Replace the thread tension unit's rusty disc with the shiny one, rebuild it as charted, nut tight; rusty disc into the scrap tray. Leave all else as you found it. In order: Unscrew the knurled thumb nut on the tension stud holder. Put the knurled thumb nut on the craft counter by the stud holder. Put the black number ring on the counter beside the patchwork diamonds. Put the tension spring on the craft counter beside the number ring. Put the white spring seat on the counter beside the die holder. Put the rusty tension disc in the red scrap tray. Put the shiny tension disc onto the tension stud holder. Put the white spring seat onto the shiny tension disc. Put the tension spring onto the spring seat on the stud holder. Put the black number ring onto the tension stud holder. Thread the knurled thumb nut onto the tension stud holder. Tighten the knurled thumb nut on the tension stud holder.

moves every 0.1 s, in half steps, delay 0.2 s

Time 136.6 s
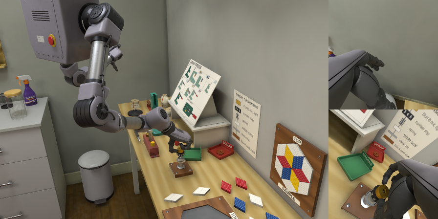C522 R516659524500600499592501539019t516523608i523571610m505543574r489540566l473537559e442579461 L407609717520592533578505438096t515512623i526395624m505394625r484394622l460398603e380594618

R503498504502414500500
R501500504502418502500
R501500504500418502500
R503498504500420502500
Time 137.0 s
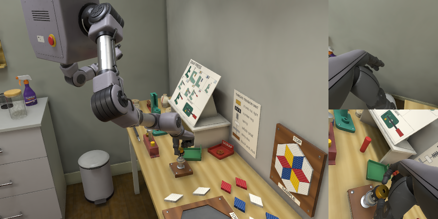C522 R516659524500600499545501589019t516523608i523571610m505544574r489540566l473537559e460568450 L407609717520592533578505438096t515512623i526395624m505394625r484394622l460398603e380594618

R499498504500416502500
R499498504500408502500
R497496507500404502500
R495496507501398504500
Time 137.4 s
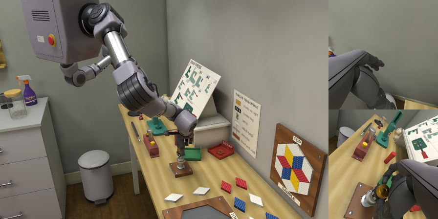C522 R516659525501600499486501599019t516523608i523571610m505544574r489540566l473537559e481560450 L407609717520592533578505438096t515512623i526395624m505394625r484394622l460398603e380594618

R495498505501394504500
R496498503500392502500
R496498501498398502500
R498498500496406503500
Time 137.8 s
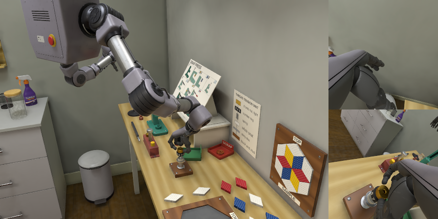C522 R515659525501600500428500569019t516523608i523571610m505544574r489540566l473537559e488569461 L407609717520592533578505438096t515512623i526395624m505394625r484394622l460398603e380594618

R498498500498428502500
R498500500498466500500
hold
hold
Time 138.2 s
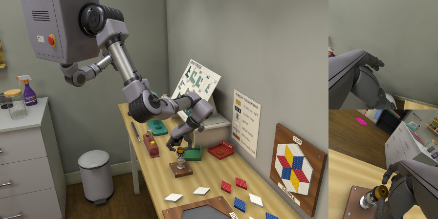C522 R515659526500600501400500507019t516523608i523571610m505544574r489540566l473537559e484582476 L407609717520592533578505438096t515512623i526395624m505394625r484394622l460398603e380594618

hold
Rt500502501i500497500
Rt500504501i500495500
R500500500500502500500t500504500i500495500
R500500500500504500500t500498500i500495500
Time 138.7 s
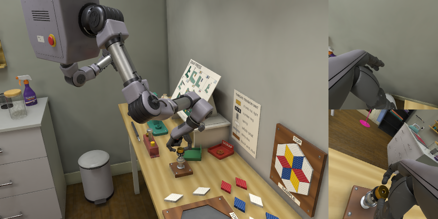C522 R515659525500600500400500506019t516523608i523571610m505544574r489540566l473537559e484584477 L407609717520592533578505438096t515512623i526395624m505394625r484394622l460398603e380594618

R500500500500504500500i500495500
R500500500500508500500i499495500
R502500500500522500500t500502499i500498499
R504500499500542500500t501508497i500494496m500500498r500501498l500501499
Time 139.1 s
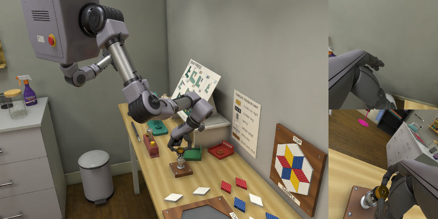C522 R515659525500600500400500509016t515523609i522564610m505544574r489540566l473537559e484583477 L407609717520592533578505438096t515512623i526395624m505394625r484394622l460398603e380594618

R504500499500570500500t501513496i499490494m500500497r500500497l500500497
R504498501500594500500t501512496i499489494m500500497r500500497
R504498499502608500500t502513496i499487494m500500497r500500497l500500498
R506498499502610500500m500500497r500500497l500500498
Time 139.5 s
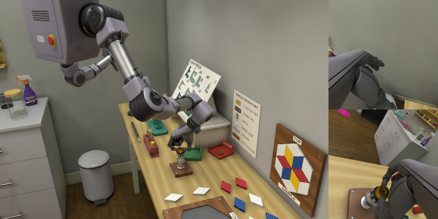C522 R515659525500600499408500539012t515526608i522562609m505544572r489540564l473538558e486577469 L407609717520592533578505438096t515512623i526395624m505394625r484394622l460398603e380594618

R506498497502608500500m500500497r500500497l500500498
R504500497500604498500i499486493m500500497r500500497l500500498
R503500495500596498500
R503500495502588500500m500500497r500501498l500501498
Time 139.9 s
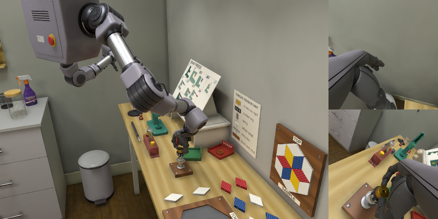C522 R516659525499600499462501593011t515527608i522562610m505544568r489540560l473537555e487562454 L407609717520592533578505438096t515512623i526395624m505394625r484394622l460398603e380594618

R501500496502584498500
R501500496502580498500m500500497r500501498l500501498
R499500496500580498500
R499500496500586498500
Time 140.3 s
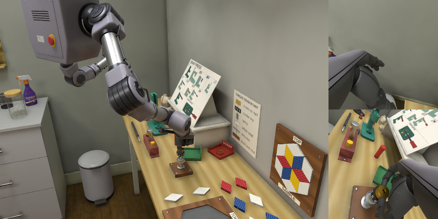C522 R516659525499600500521501598011t515527608i522562610m505544565r488541558l473538553e471563449 L407609717520592533578505438096t515512623i526395624m505394625r484394622l460398603e380594618

R499500496500594498500m500501499r500502499l500501499
R497500496500600498500
R497500496498606498500
R497500496498608500500
